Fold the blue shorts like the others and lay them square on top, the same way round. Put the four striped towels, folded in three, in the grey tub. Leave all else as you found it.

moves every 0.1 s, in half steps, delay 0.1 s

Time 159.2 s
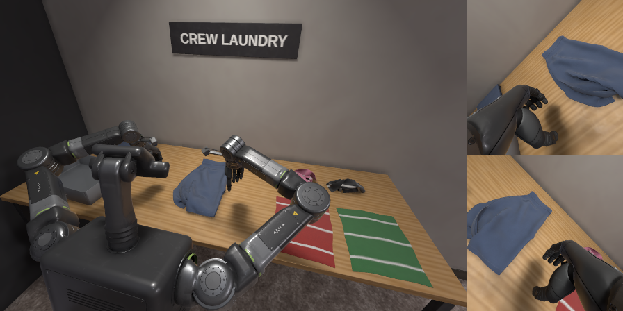C530 R500640429498599483511517598060t515510625i521584626m504584626r487584622l472587610e557606365 L408640457494599484464483408060t515491624i521415626m504416625r487416621l472413610e336603407

R502502507 B479500500
hold
hold
hold
hold
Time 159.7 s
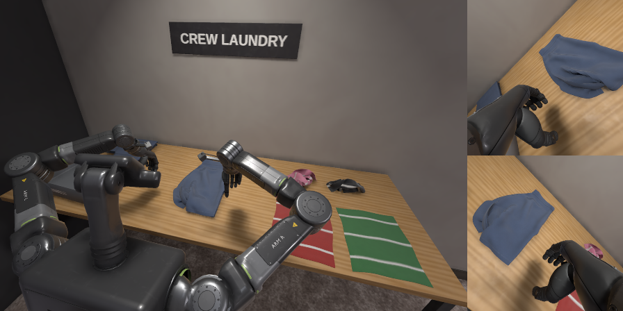C530 R498641423498598483511518598060t515510625i521584626m504584626r487584622l472587610e554606355 L407641451493598484464482408060t515491624i521415626m504416625r487416621l472413610e333604398

hold
hold
hold
hold
R495504503503500500500 L511502499504500498500
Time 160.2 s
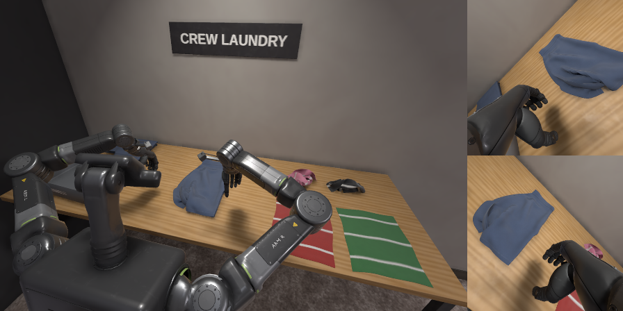C530 R498641422498598483511517598060t515510625i521584626m504584626r487584622l472587610e554606355 L407641451494598484464483408060t515491624i521415626m504416625r487416621l472413610e333604397

R485508508506498500500 L521504497511498496500
R477514514506496500500 L534508495519498493500
R473520519508496499500 L542512494524498491500
R469528526511496499500 L552520495528498490500
R462534528513494501500 L561526494530498489500
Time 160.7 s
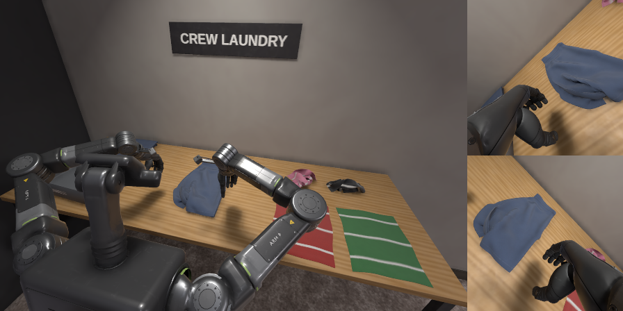C530 R493645427499599488509512599060t515510625i521584626m504584626r487584622l472587610e553607358 L414643451499600498465498406060t515491624i521415626m504416625r487416621l472413610e333605398

R464540527511494499500 L561534494530498489500
R466542524511496499500 L556536493528498490500e520510520
R470542522510496501500 L551538494525500490500
R473542519510496501500 L548538494522500490500
R476546516508496499500 L542542494519498493500
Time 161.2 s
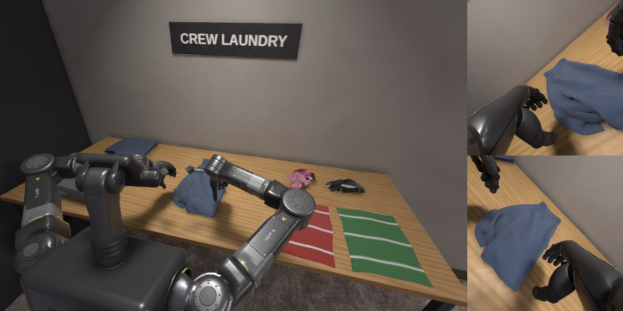C530 R485655434500600496504504600060t515510625i521584626m504584626r487584622l472587610e549612364 L428652451507598521467522408060t515491624i521415626m504416625r487416621l472413610e338607403

R477548512 L538544496515498495500
R483548507503498500500 L534546495508500497500
R488548505503500500500 L529548494505500497500
R490550502 L525550495e527522518
R492552501 L520552496
